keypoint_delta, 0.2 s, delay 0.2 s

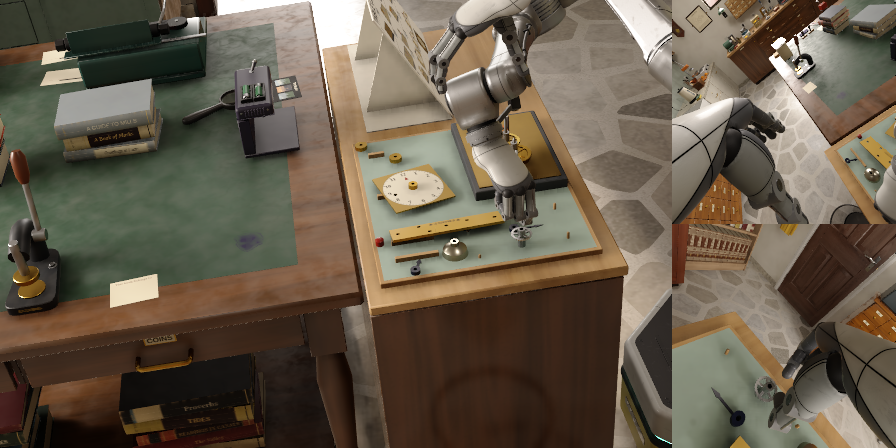R 181 1096 1415, 0 100 0, 42 0 -91, 10, tips 17 32 122, 18 70 124, 7 47 80, -11 44 72. L 122 738 1309, 0 100 0, 100 0 8, 104, tips 9 10 133, 25 -112 135, 6 -113 135, -11 -113 131. Base. Camera 1172, -8 60 79, 99 13 0

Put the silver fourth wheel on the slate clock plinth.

R500501497498499504502499495t500501501i500500500m500500500r500500501 L500500500
